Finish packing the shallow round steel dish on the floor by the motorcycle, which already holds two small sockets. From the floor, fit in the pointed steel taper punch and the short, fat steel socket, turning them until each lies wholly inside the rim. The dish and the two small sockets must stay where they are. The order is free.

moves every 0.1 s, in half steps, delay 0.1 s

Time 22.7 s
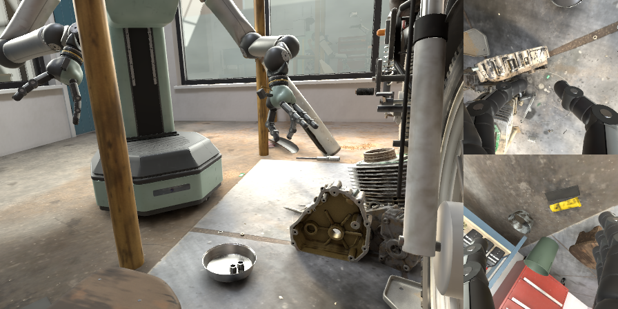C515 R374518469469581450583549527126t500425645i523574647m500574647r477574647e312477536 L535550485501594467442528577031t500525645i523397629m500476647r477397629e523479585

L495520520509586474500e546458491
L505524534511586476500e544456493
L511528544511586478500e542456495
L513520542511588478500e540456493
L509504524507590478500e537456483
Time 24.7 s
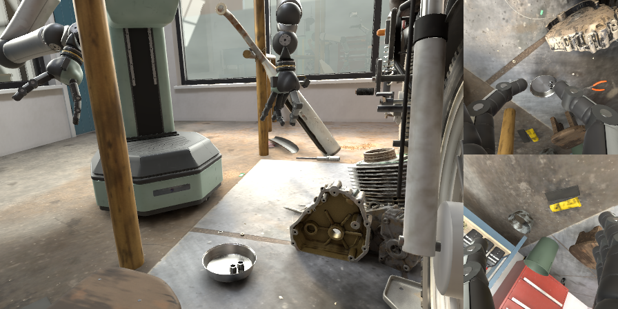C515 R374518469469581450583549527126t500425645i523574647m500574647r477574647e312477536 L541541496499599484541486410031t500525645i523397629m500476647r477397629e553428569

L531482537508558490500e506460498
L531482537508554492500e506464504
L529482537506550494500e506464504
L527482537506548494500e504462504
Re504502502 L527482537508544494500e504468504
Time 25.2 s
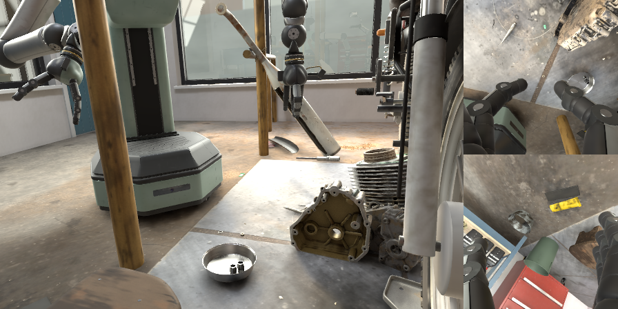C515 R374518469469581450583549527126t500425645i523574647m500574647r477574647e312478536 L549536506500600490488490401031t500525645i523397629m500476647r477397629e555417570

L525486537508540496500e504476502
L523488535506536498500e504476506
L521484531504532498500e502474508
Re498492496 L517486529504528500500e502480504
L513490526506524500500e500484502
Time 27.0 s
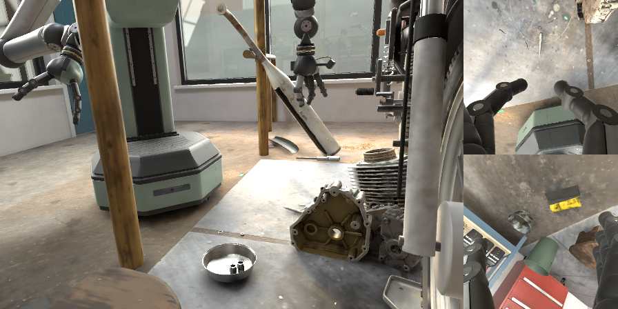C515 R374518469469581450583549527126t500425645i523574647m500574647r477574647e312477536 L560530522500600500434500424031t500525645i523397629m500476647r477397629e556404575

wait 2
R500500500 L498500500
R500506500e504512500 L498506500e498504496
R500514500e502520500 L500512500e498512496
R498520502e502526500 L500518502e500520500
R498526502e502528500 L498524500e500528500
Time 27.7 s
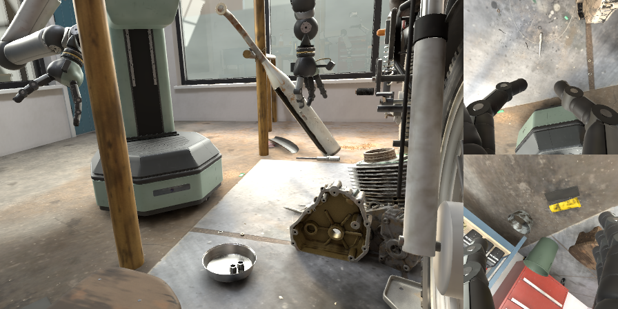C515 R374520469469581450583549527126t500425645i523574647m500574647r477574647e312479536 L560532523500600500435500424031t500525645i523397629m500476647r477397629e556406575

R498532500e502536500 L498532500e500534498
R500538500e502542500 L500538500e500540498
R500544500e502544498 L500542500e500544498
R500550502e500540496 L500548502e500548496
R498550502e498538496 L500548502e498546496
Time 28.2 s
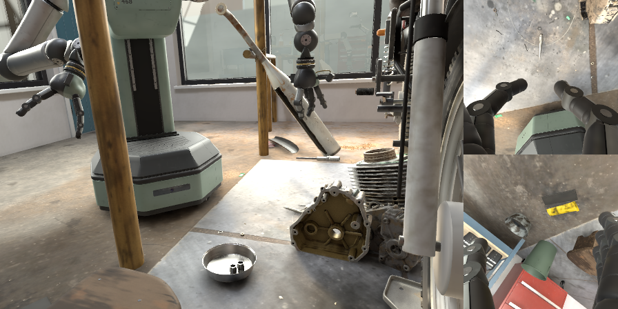C515 R374531469469581450583549527126t500425645i523574647m500574647r477574647e312491536 L560543522500600500434500424031t500525645i523397629m500476647r477397629e556418574

R500546500e500540496 L500544500e500544496
R500540500e502542500 L498540500e500542498
R500538500e502542500 L498538500e500540498
R500538502e502542500 L498538500e500540500
R498540502e500542500 L500540500e500542500
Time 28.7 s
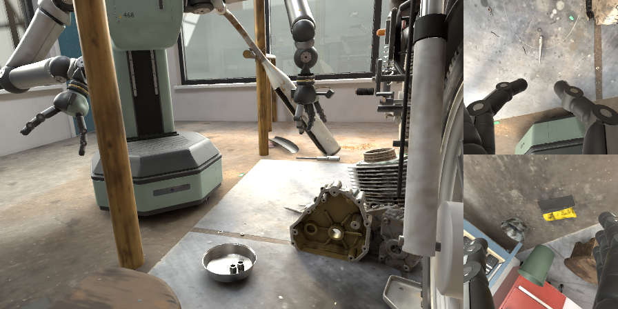C515 R374542469469581450583549527126t500425645i523574647m500574647r477574647e312500535 L560554522500600500434500424031t500525645i523397629m500476647r477397629e556428574

R498542500e500542500 L500540502e500542500
R500538500e502542500 L500538502e500540500
R500540500e502542500 L500538500e500542498
R500540500e502542500 L500538500e500542498
R500538500e502542500 L498538500e500540498
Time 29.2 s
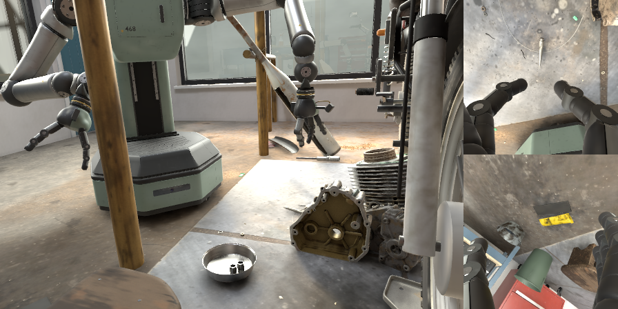C515 R374555469469581450583549527126t500425645i523574647m500574647r477574647e312514535 L560567522500600500434500424031t500525645i523397629m500476647r477397629e556441574

R500536502e502542500 L498536500e500538500
R498542502e500542500 L500540500e500542498
R498542500e502542500 L500540502e500542500
R500538500e502542500 L500538502e500540500
R500540500e502542498 L500540500e500542498
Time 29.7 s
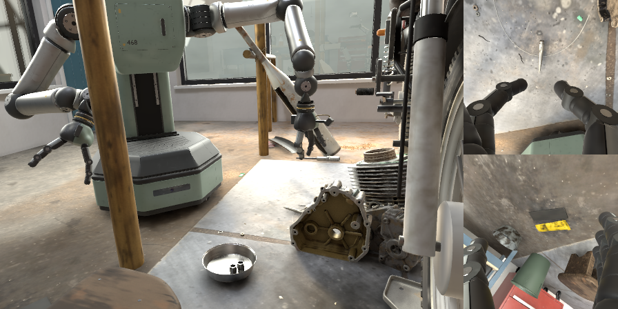C515 R374565469468581450583549527126t500425645i523574647m500574647r477574647e312523535 L560577523500600500434500424031t500525645i523397629m500476647r477397629e556450574

R500540500e500542498 L500540500e500542498
R500540500e502544500 L498538500e500542500
R500540502e502544502 L498538500e500542500
R500544502e500542500 L500542500e500544498
R500540500e500542500 L500540500e500542498
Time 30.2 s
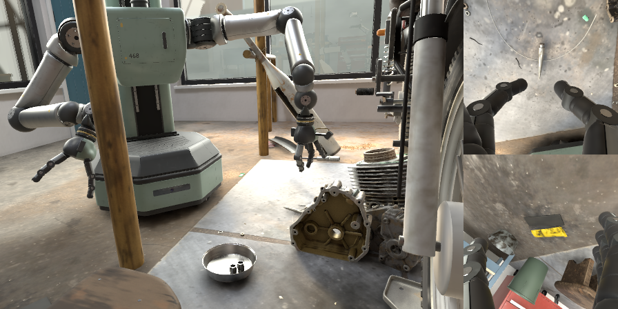C515 R374576469469581450583549527126t500425645i523574647m500574647r477574647e312534535 L560588522500600500434500424031t500525645i523397629m500476647r477397629e556462574

R498540500e502542500 L500540500e500542498
R498538500e502542502 L500536500e500540500
R500540500e502542500 L500538500e500540500
R500540500e502542500 L500538500e500540500
R500540500e500542500 L500538502e500540500
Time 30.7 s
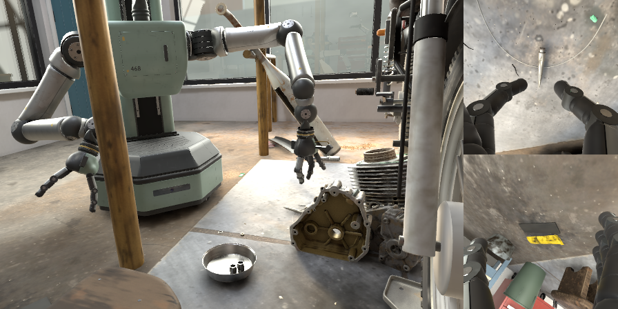C515 R374588469469581450583549527126t500425645i523574647m500574647r477574647e312545535 L560600522500600500434500424031t500525645i523397629m500476647r477397629e556473574

R500540500e500542500 L500540500e500542500
R500540500e500542498 L498540500e500542498
R500542500e500542498 L500542500e500544498
R500540502e502544500 L500540500e500542500
R500540502e502544502 L500540500e500542500
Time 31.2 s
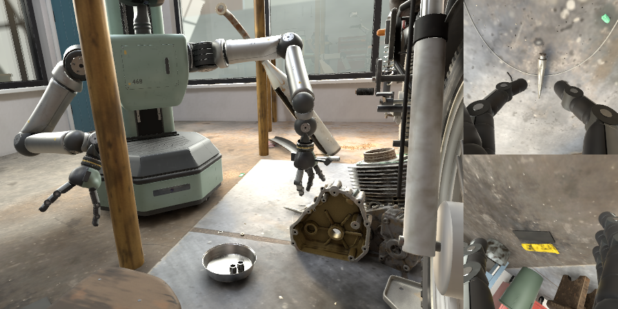C515 R374599469469581450583549527126t500425645i523574647m500574647r477574647e312557535 L560611522500600500434500424031t500525645i523397629m500476647r477397629e556485574

R500542500e502542500 L500540500e500542500
R500540500e500540500 L500538500e500540500
R500534500e502542502 L500534500e500538502
R498528500e504544506 L500526500e500532504
R500522500e504536504 L500520500e500526504
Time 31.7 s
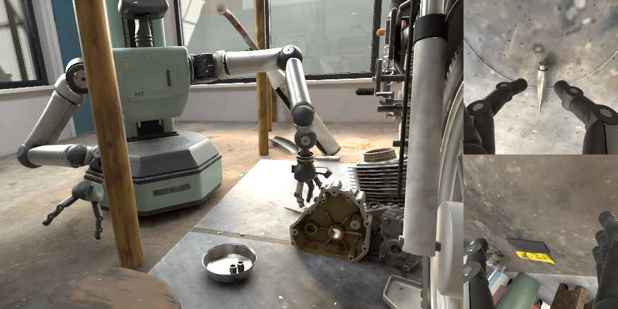C515 R374610469469581450583549527126t500425645i523574647m500574647r477574647e312568535 L560622522500600500434500424031t500525645i523397629m500476647r477397629e556496574

R500514500e502520500 L500512500e500516502
R500506500 L500504500
hold
hold
hold
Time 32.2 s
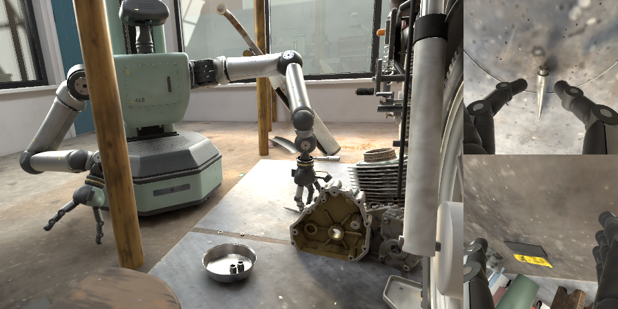C515 R374613469469581450583549527126t500425645i523574647m500574647r477574647e312573536 L560625522500600500434500424031t500525645i523397629m500476647r477397629e556499575

L500500500
hold
L498500500
L496504502
L494506504e502516506
L494508504e504518510
L494508504500500498500e504516508
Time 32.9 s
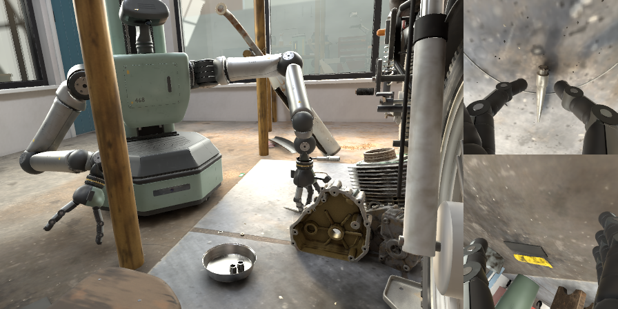C515 R374614469469581450583549527126t500425645i523574647m500574647r477574647e312574536 L559626523500600500434500425031t500525645i523397629m500476647r477397629e557501575

L494506502e502512504
L494508504e504514504
L494508502e502516504
L496510502e500514502
Re502502500 L498510502e500514504
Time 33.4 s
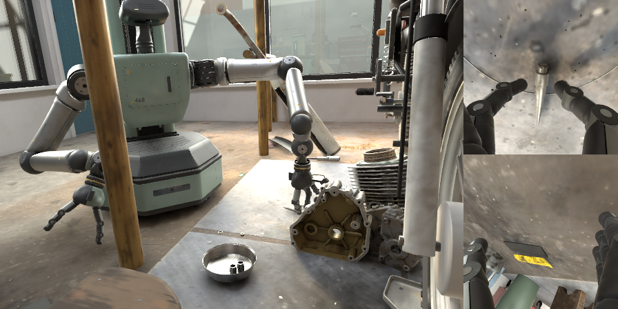C515 R374614469469581450583549527126t500425645i523574647m500574647r477574647e312574536 L558629524501600500434501425031t500525645i523397629m500476647r477397629e557505577

L498510502e500514502
L500508500e500516502
L500510500
L500498500t500501500
hold
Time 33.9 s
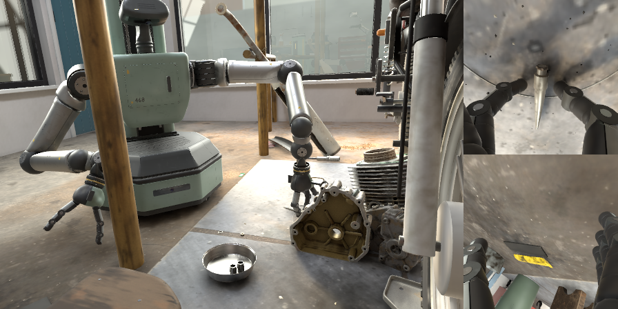C515 R374614469469581450583549527126t500425645i523574647m500574647r477574647e312573536 L557631524500600500434500425031t500525645i523397629m500476647r477397629e557508578

hold
hold
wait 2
L502498498t500498500m500501500
L504498498t500495500m500505500
hold
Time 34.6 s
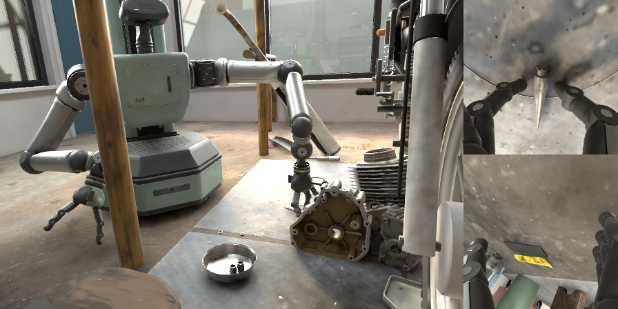C515 R374614469469581450583549527126t500425645i523574647m500574647r477574647e312573536 L558631523500600500434501425031t500525645i523397629m500476647r477397629e557508578

Lt500495500m500505500
Lt500495500m500505500
Lt500495500m500505500
Lt500495500m500505500
Lt500495500m500505500
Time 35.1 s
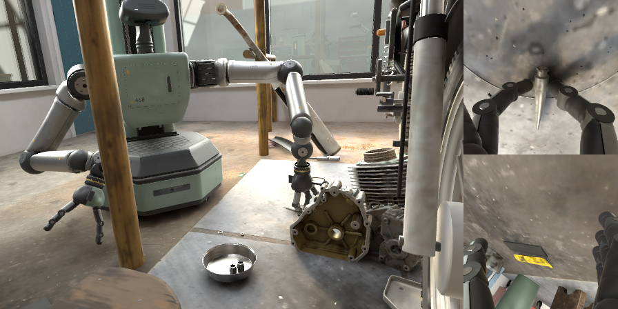C515 R374614469469581450583549527126t500425645i523574647m500574647r477574647e312573536 L558631523500600500434501425016t500518645i523397629m500484647r477397629e557508578

Lt500495500m500505500
Lt500497499m500504499
Lt500493497i500503502m500511495r500503502
L500498500t500488494i500506505m500518491r500506505
L500488500t500487494i500509507m500519491r500509507e502504508
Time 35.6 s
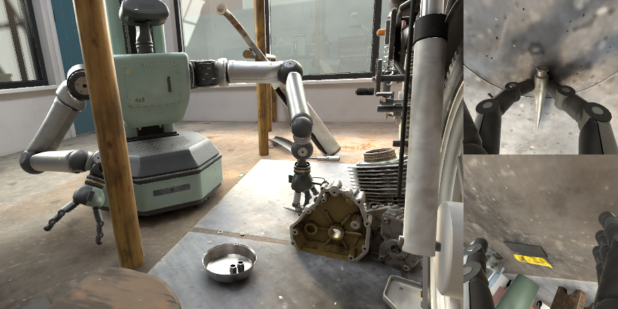C515 R374614469469581450583549527126t500425645i523574647m500574647r477574647e312573536 L558631524500600500434500425012t500516645i523399631m500486647r477399631e557508578

L500474498t500486494i500507505m500519491r500507505e504502516
L498454498498498500500t500487495i500504503r500504503e505494530
L492434492498494500500i500501501r500501501e505486528
L477426475500480500500
L457432455502464500500
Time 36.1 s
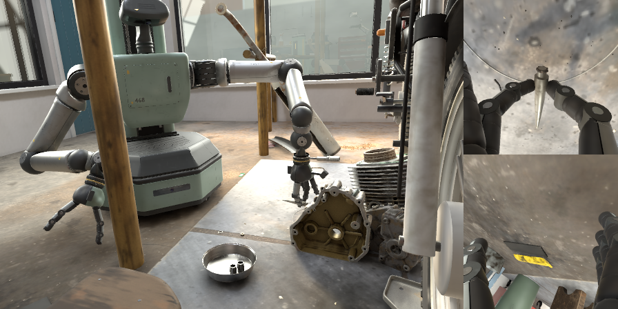C515 R374614469469581450583549527126t500425645i523574647m500574647r477574647e312573536 L557620522501600499437500422010t500515645i523411640m500487646r477411640e558507584

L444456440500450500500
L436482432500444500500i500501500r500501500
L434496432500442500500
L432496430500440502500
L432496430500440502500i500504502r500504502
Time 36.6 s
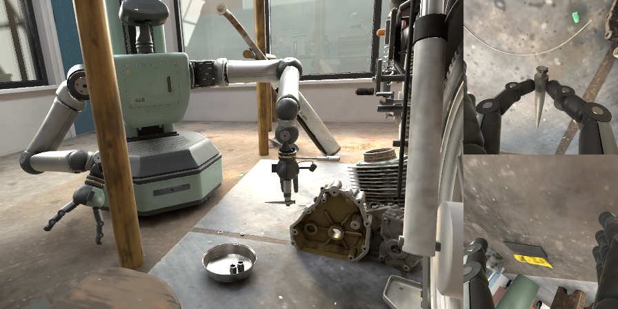C515 R374614469469581450583549527126t500425645i523574647m500574647r477574647e312573536 L541612505501600500482500402010t500515645i523412640m500487646r477412640e555506570

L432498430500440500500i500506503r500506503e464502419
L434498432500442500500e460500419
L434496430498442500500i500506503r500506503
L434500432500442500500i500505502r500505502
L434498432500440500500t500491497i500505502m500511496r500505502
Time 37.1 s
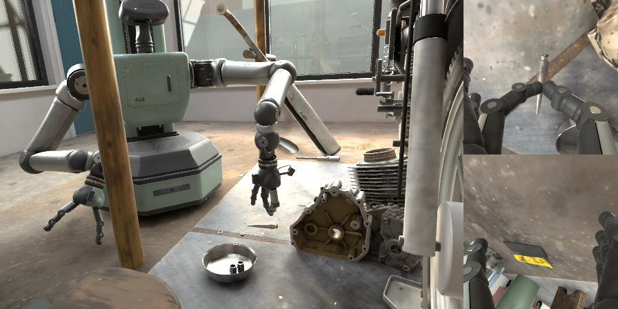C515 R374614469469581450583549527126t500425645i523574647m500574647r477574647e312573536 L522612486501600500537500407000t500509643i523418643m500496642r477418643e546508550

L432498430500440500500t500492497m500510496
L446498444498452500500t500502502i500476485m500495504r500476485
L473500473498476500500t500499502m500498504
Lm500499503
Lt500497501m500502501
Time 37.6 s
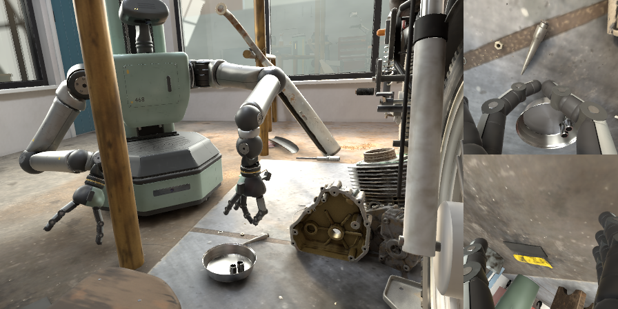C515 R374614469469581450583549527126t500425645i523574647m500574647r477574647e312573536 L509612473501600500570500429000t500510645i523402633m500493646r477402633e534513536

L500498500500500500500t500499499m500502499
L502500502500502500500t500502499m500499499
L506502508500508500500t500509500m500491500
L512508516500516500500t500515500m500484500
L515514522500524500500t500515500m500484500
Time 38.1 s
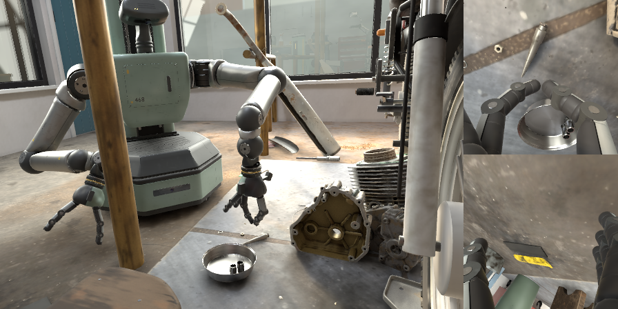C515 R374614469469581450583549527126t500425645i523574647m500574647r477574647e312573536 L510613474500600500567500426005t500513645i523398629m500490646r477398629e534513536

L523520529500532500500m500489500
L527526533500536500500
L523536531500532502500
L515542522500522502500
L510538512498514500500
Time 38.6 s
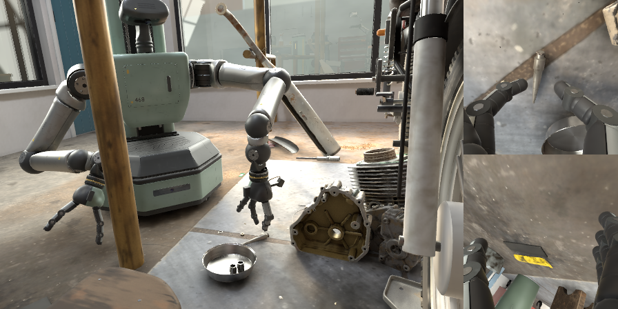C515 R374614469469581450583549527126t500425645i523574647m500574647r477574647e312573536 L516622482500600500542501409031t500525645i523398629m500476646r477398629e539516542

L504526504
L500514502
hold
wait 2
L502500500
L502506500
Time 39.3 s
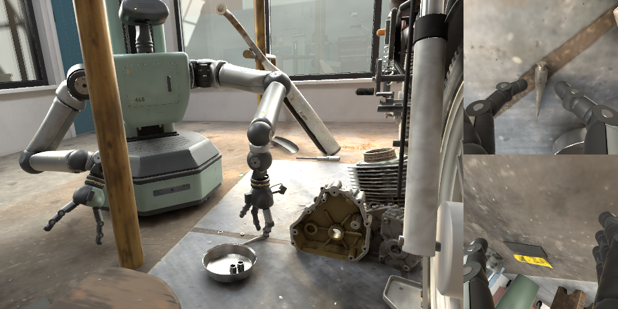C515 R374614469469581450583549527126t500425645i523574647m500574647r477574647e312573536 L517626482500600500539500408031t500526645i523398629m500476646r477398629e539518542

L500510500
L498510500
L500510502
L500510502
L500510500
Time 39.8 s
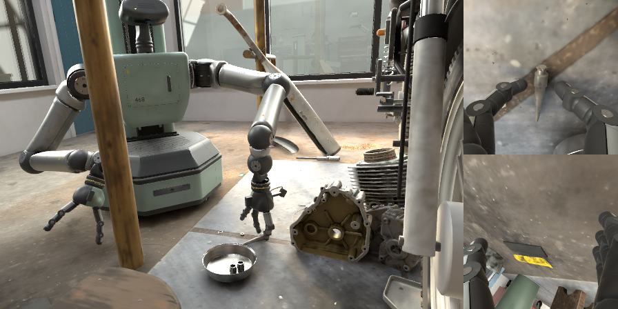C515 R374614469469581450583549527126t500425645i523574647m500574647r477574647e312573536 L517629483500600500539500408031t500526645i523398629m500476646r477398629e539519542

L500510500
L500510500
L500510500
L500510500
L500498500
